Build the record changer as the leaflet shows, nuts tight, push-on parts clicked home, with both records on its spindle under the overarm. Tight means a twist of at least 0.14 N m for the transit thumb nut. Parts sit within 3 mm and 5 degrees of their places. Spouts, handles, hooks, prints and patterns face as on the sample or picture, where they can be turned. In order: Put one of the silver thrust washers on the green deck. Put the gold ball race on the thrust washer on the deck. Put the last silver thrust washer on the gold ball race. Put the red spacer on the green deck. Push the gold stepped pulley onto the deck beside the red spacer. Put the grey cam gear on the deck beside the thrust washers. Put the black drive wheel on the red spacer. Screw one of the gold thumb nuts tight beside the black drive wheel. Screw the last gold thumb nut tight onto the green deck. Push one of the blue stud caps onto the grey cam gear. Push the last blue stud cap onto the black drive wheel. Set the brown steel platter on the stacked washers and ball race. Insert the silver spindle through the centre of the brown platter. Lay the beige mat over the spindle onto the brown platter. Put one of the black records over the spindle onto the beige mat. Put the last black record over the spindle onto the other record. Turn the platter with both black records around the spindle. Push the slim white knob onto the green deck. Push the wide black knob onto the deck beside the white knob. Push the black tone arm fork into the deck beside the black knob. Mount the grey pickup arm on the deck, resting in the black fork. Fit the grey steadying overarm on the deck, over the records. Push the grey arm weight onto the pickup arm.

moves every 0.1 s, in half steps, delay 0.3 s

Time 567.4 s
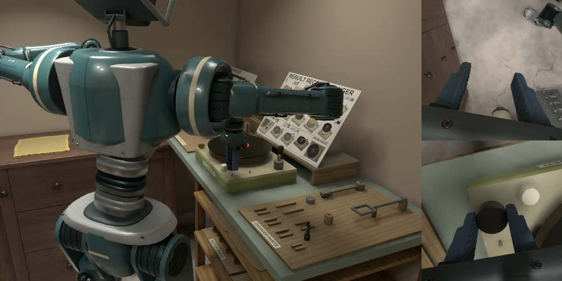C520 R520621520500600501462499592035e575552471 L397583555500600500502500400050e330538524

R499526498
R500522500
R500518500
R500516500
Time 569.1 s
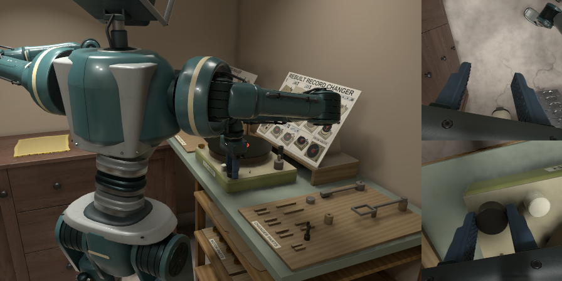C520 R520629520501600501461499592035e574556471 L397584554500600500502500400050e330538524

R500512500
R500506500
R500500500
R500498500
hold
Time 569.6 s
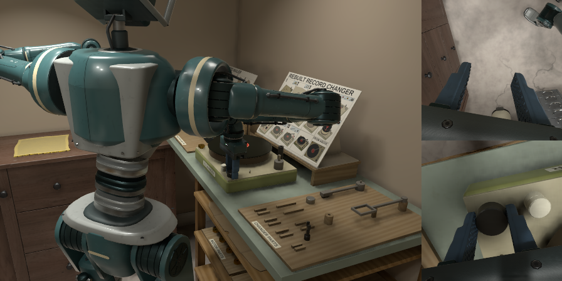C520 R520629520500600501461499592035e574556471 L397584555500600500502500400050e330538524

hold
R500498500498500501510
R500498500498500501509
hold
hold
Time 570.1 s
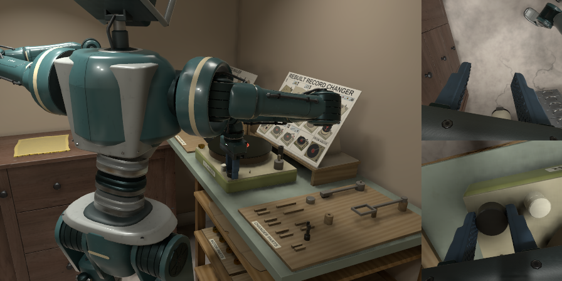C520 R520629520500600501461499592035e574556471 L397583555500600499502499400050e330538524

R501490497
R504472494
R520464476500504500500
R547474447500512500500
R569488423500516500500
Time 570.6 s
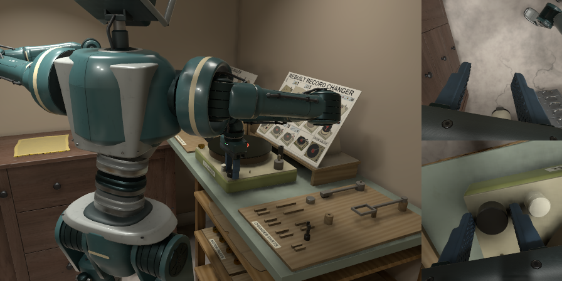C520 R520628520500600500461500592044e575556471 L397583555500600499502499400050e330538524

R577496415500518500500
R578500413500518500488
R578502413500518500500
R577502411500520500500
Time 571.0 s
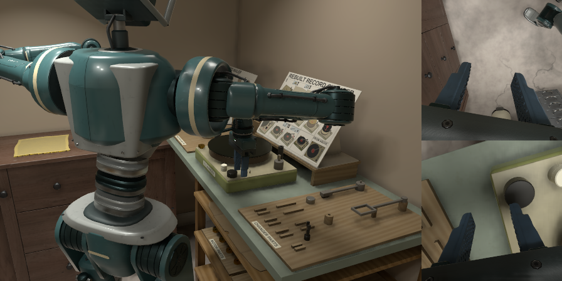C520 R529623510500600501468499595044e579552456 L397584555500600499502499400050e330538524

R575500410500520500500
R571500407497518499500
R564500405499518498500e451474380
R559500399500518500500e435478378
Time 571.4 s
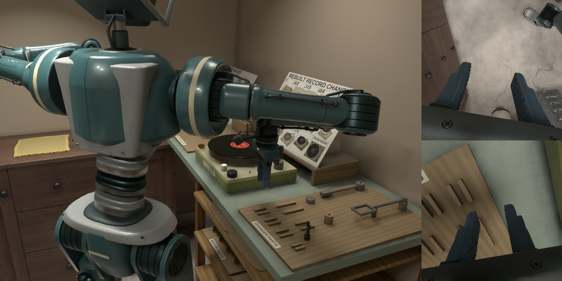C520 R543623494500600501479499598032e579548427 L397584555500600499502499400050e330538524

R550500394500518500500e425472384
R544500394500520500500e420468399
R540502396497518499500e421468416
R532500417497514499500e436476440
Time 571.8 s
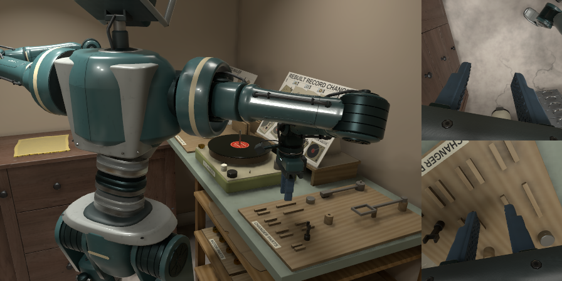C520 R557623474500600501492499600032e569542401 L397584555500600499502499400050e330538524

R519500453498508501500e462490466
R506500484e487498490
Re500500500
hold
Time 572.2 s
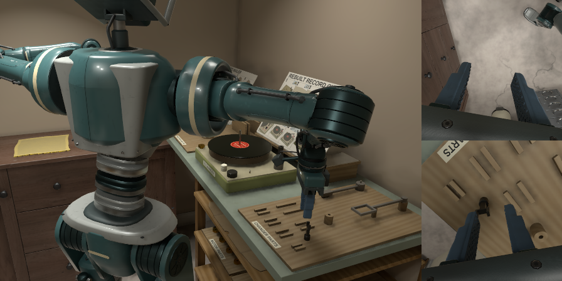C520 R567623450501600501506499600032e553536383 L397584555500600499502499400050e330538524

hold
hold
R502516499
R504532498
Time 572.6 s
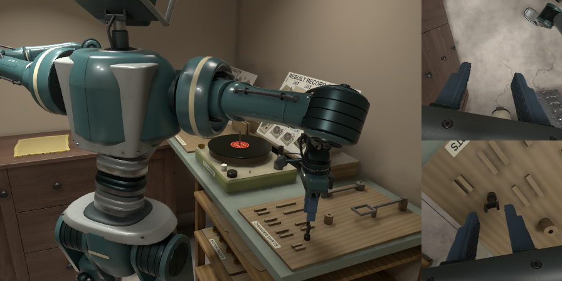C520 R567623448500600500507500600032e551536382 L397583555500600499502500400050e330538524

R502542499500502500500
R501540502
R500530500
R500518500
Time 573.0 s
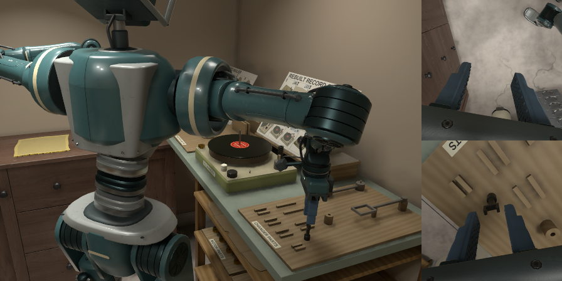C520 R568626448500600500508500600032e552536383 L397584555500600499502499400050e330538524

R500510500
hold
R500500500
R500498500500500500468
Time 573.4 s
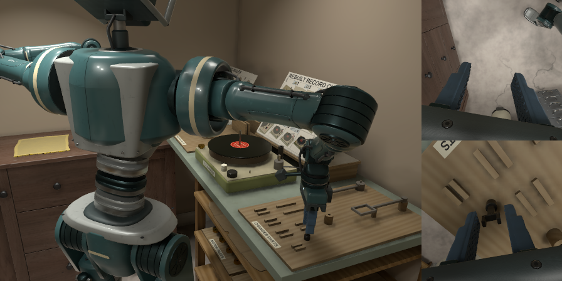C520 R568632448500600500508500600032e556537386 L397584555500600499502499400050e330538524

hold
R500500500
hold
hold
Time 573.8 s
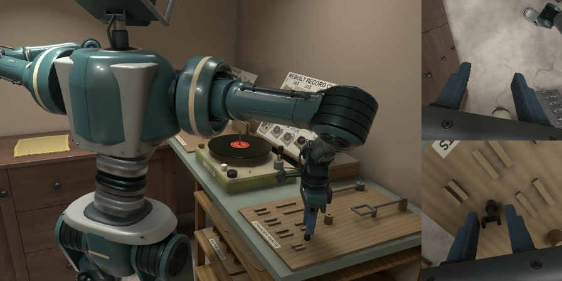C520 R568633448500600500508500600029e556537386 L397584555500600499502499400050e330538524

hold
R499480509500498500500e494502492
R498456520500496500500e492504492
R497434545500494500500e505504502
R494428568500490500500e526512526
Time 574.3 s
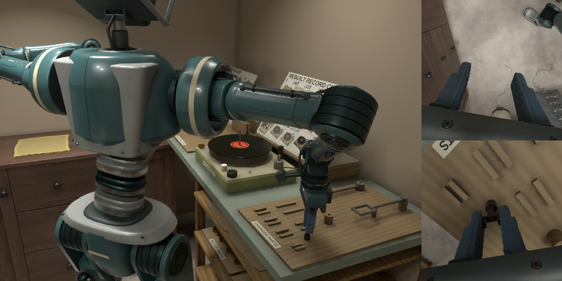C520 R568633448500600500508500600020e556537386 L397584555500600499502499400050e330538524

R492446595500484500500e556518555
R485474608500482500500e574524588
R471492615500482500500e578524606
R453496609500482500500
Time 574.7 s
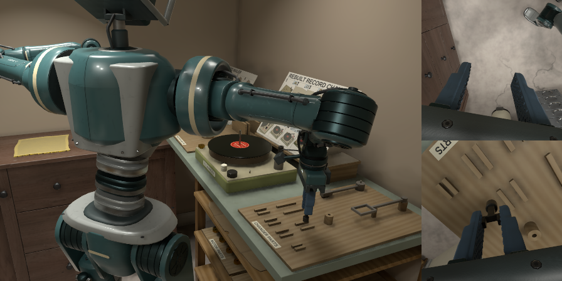C520 R568623454500600501505499600021e557538387 L397583555500600499502499400050e330538524

R445496606500480500500
R444496602500482500500
R442496605502482499500
R442496603502482499500e523510631
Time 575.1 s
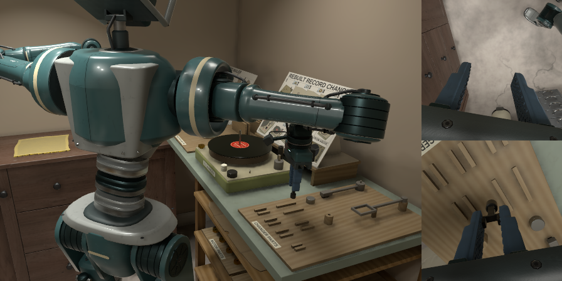C520 R562617480500600500491500600020e573543408 L397584555500600499502499400050e330538524

R440494604500480500500e511510634
R442494603500482500500e499510631
R443496600501482502500e489508622
R447494594503484501500
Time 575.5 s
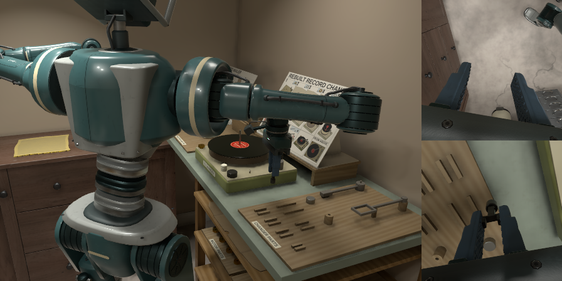C520 R551616499501600501479499598020e580547434 L397583555500600500502500400050e330538524

R464496563502488499500
R483498531
R497500508
hold
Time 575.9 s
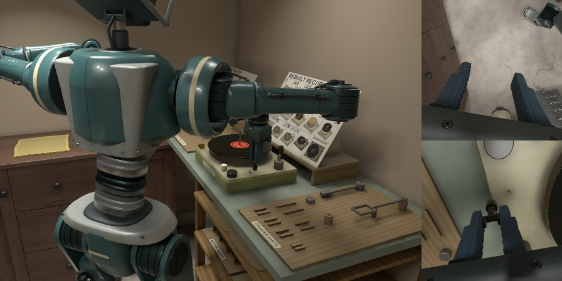C520 R539615520500600500467500594020e579549460 L397584555500600499502499400050e330538524

hold
hold
hold
hold
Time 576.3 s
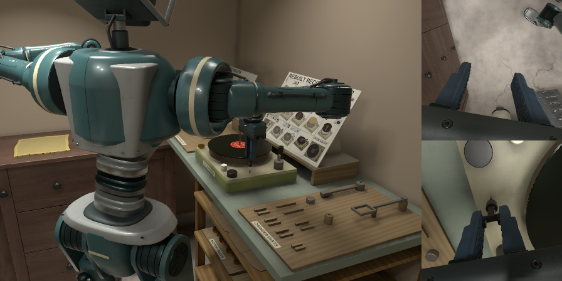C520 R536615526500600501463499593020e577549465 L397583555500600500502500400050e330538524

hold
R502500499
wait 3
R499512498500498500500
R499522498
R500524500
R498520501
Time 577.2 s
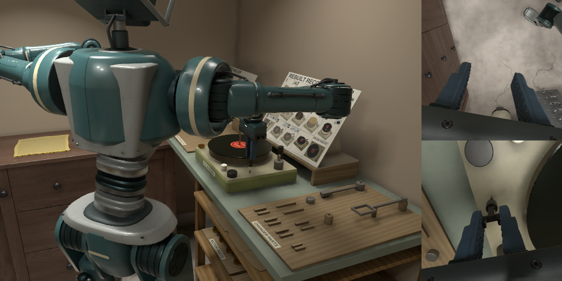C520 R536615526500600501463499593020e578549465 L397584555500600499502499400050e330538524

R500518500
R500514500
R500508500
hold
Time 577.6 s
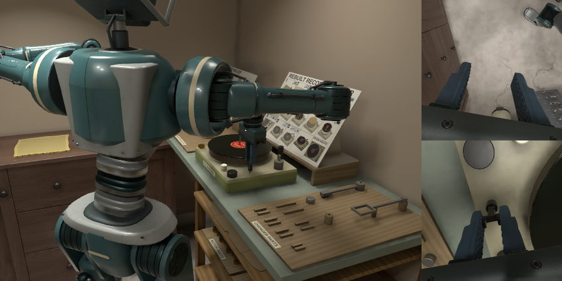C520 R536619526500600501462499593020e577551465 L397584555500600499502499400050e330538524

hold
R500506500
R500510500
R500518500
R500524500
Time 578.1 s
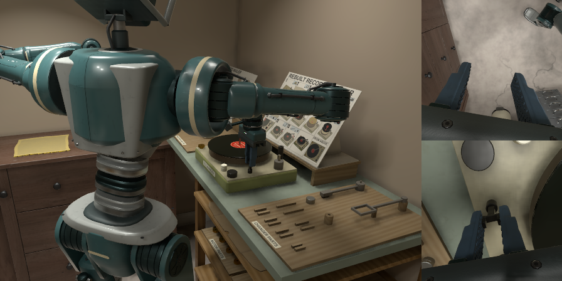C520 R536621526501600501462499593020e577551465 L397584555500600499502499400050e330538524

R500530500
R500532500
hold
R499532498
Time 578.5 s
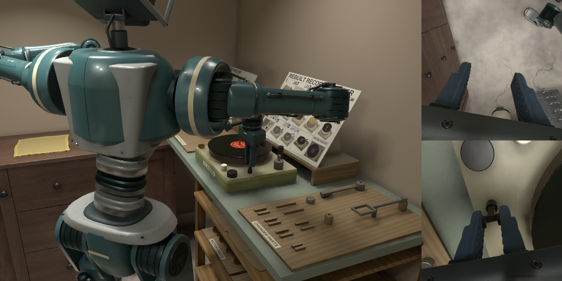C520 R536621526501600501462499593020e577552465 L397583555500600500502500400050e330538524

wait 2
R499522498
R499514498
R499506498
R499500498
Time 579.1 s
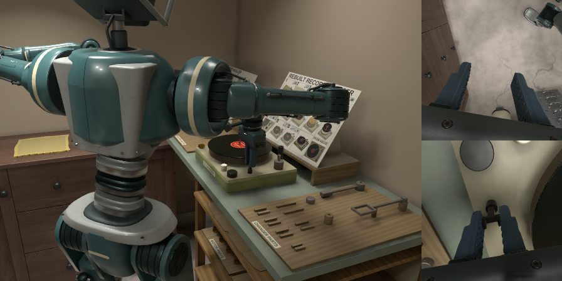C520 R536622526501600502462499593020e577552465 L397584554500600500502500400050e330538524

R499498498
hold
hold
R499498498498500501510
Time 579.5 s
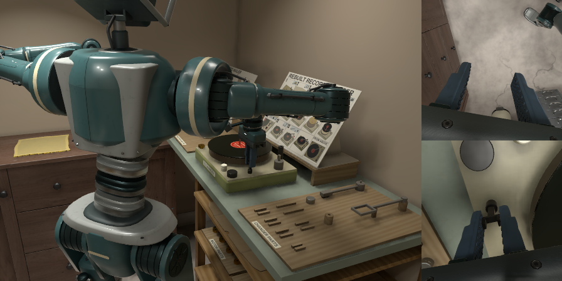C520 R536622526501600502462499593020e577552465 L397584555500600499502499400050e330538524

R499498498498500501509
hold
hold
R501490502
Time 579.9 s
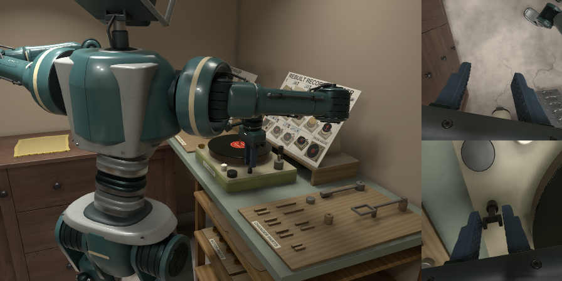C520 R536622526501600501462499593029e577552465 L397583555500600499502499400050e330538524

R503470501
R527460491
R567466478501500497500
R599480467502500495500
R613492463503498492500
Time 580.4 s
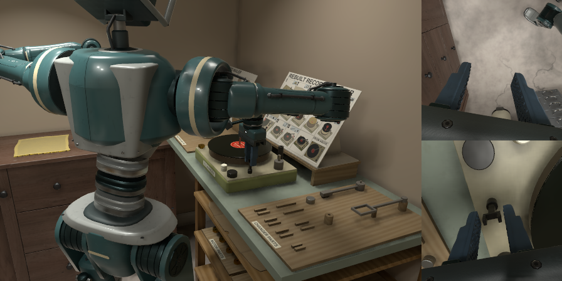C520 R536619526500600501462499593029e577551465 L397583555500600499502499400050e330538524

R618498461503498492512
R618500461503500492500
R618500461503500492500
R618502461503498492500
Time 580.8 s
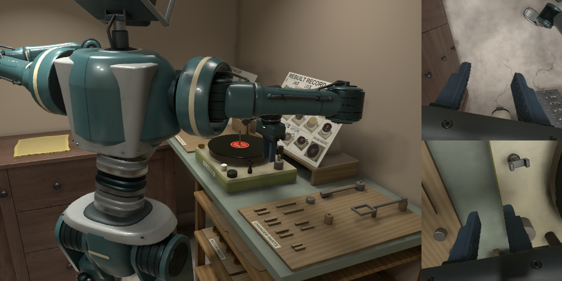C520 R551614521503600502462499593029e580548450 L397583555500600499502499400050e330538524

R621502468503498492500
R623500478503500492500
R623500498503500492500e503492501
R621500518503500492500
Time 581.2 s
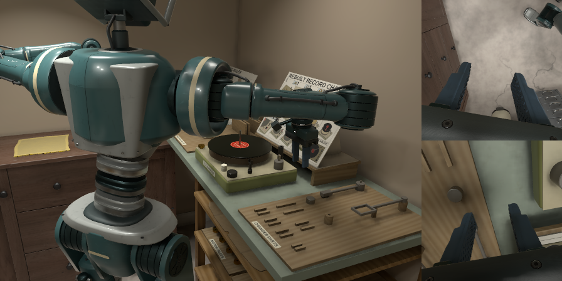C520 R575614512508600504461499592041e580547435 L397583555500600499502499400050e330538524

R620500536503498492500
R615506545501498493500
R605524547503500492500
R587550541504500494500
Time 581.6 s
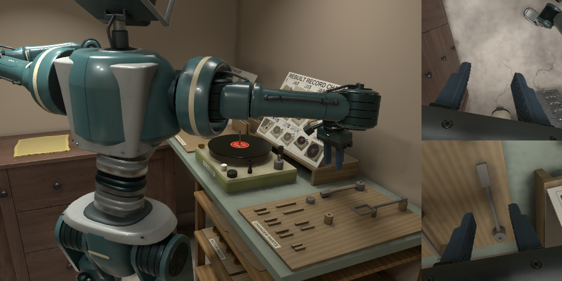C520 R604614510514599507461499592041e580546434 L397583555500600500502500400050e330538524

R561560531502500495500
R532550519
R510530509
hold
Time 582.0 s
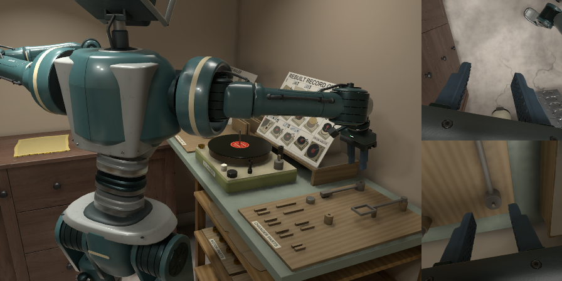C520 R626618518518598509460499592041e580549449 L397584555500600499502499400050e330538524

R499502503
hold
hold
hold
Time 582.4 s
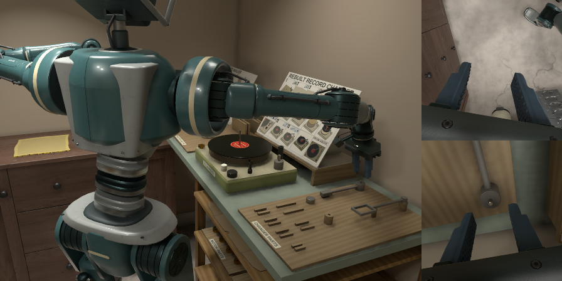C520 R631625520519598509460499592041e579552455 L397584555500600499502499400050e330538524

hold
R498500501
hold
hold
R500500500
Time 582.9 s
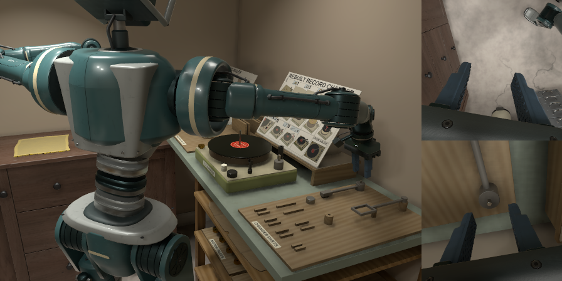C520 R631625520519598509460499592041e579552455 L397584555500600499502499400050e330538524

hold
R500502500
R502514499500502500500
R504526498500504500500
R504536498
R502538499
R500538500
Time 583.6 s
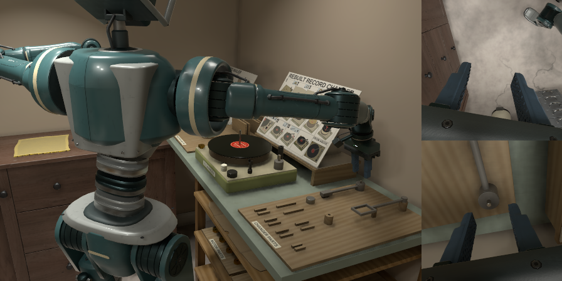C520 R630626520519598509460499592041e579553456 L397584555500600499502499400050e330538524

R500534500
R500526500
R500514500
R500506500
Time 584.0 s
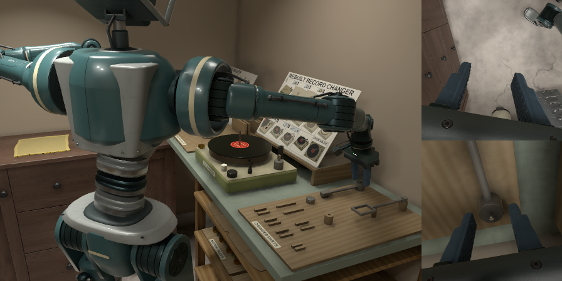C520 R631634520519598509462499592041e578556458 L397584555500600499502499400050e330538524

hold
hold
R500500500500500500460
hold
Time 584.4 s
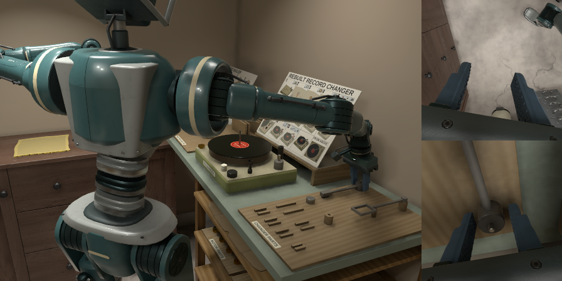C520 R631638520519598509462499592041e578558459 L397584555500600499502499400050e330538524

hold
hold
hold
hold
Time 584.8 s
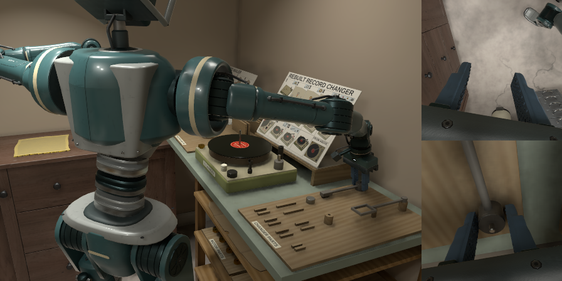C520 R631638520519598509462499592030e578558459 L397584555500600499502499400050e330538524

R483486492
R462472483
R435464471
R413464463
R398464461
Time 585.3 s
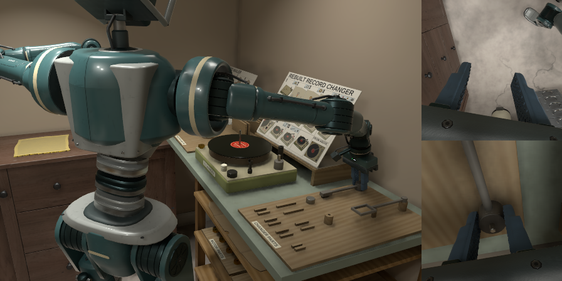C520 R630637520520598509462499592029e578557458 L397584555500600499502499400050e330538524

R389462465
R386460483
R387456505
R391456531498502501500
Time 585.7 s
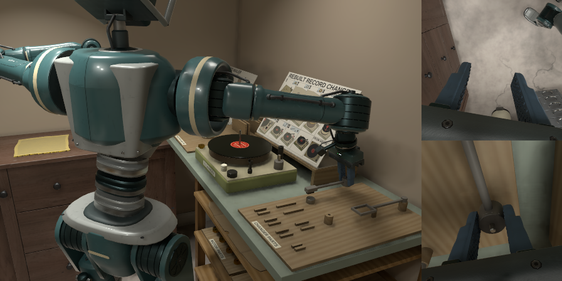C520 R616630514520598509462499592029e581551441 L397584555500600499502499400050e330538524

R399456554e504492550
R406456570
R413456576
R415458577
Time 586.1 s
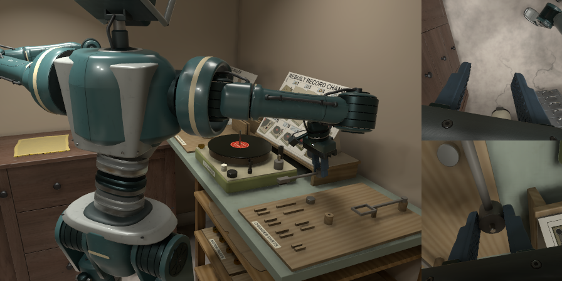C520 R590621513520598509462499593029e580548436 L397583555500600499502499400050e330538524

R419460576
R440478558
R464498533
R486506513
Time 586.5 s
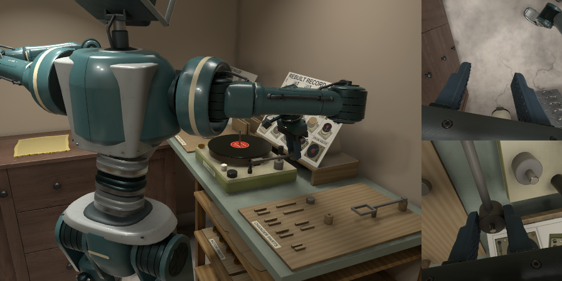C520 R571612529520598508463500593029e580547452 L397584555500600499502499400050e330538524

hold
hold
hold
hold
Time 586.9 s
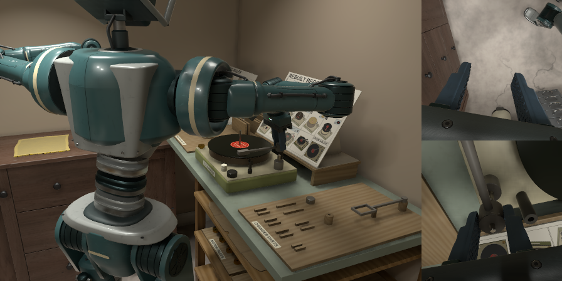C520 R562609537520598508463500593029e578547463 L397584555500600499502499400050e330538524

hold
R502500499
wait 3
R499512498500502500500
R499522498
R499524498
R500518500
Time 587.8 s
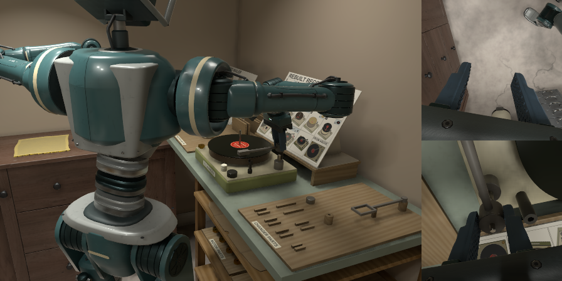C520 R563610537520598508463499593029e578547463 L397584555500600499502499400050e330538524

R500510500
R500504500
hold
hold
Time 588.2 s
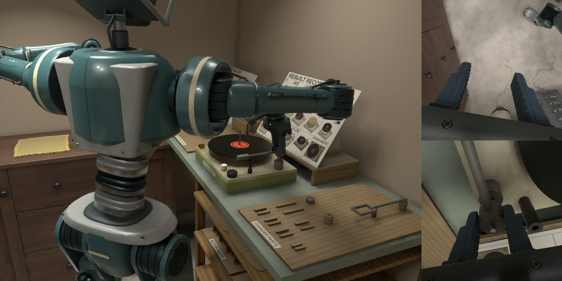C520 R563614537520598508463499593029e578549463 L397584555500600499502499400050e330538524

R500512500
R500524500
R500526500
R500518500
R500510500
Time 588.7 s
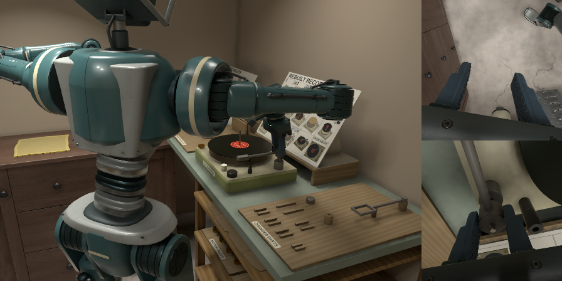C520 R563615537520598508464499593029e578550463 L397584555500600499502499400050e330538524

hold
hold
R500502500500502500510
R500502500500502500509
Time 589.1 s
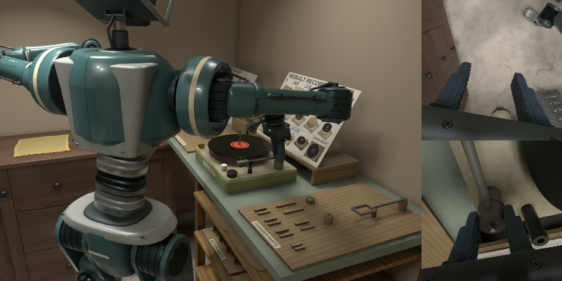C520 R563619537520598508464499593029e578551463 L397584555500600499502499400050e330538524

hold
hold
R500488500
R500468500e503480497
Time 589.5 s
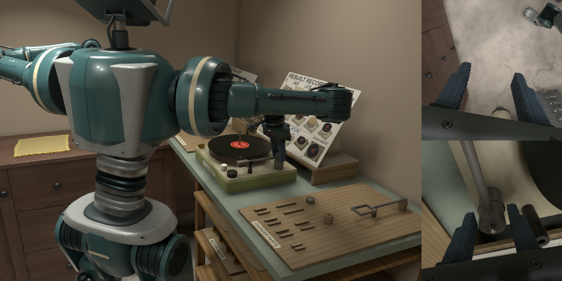C520 R563619537520598508464499593038e578551463 L397584555500600499502499400050e330538524

R512454493
R532450482500502500500
R560462468500504500500
R585480455500506500500
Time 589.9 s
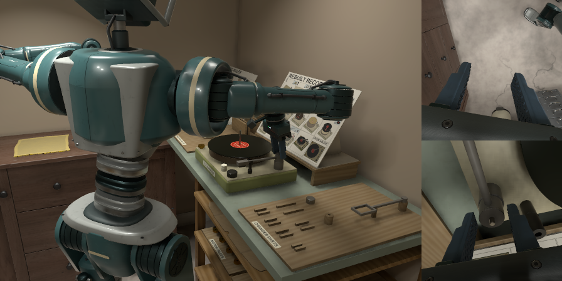C520 R563615537520598509464499593038e578550463 L397584555500600499502499400050e330538524

R601496446498506501492
R606500442498508501500
R608502441500508500500
R604500443500508500500
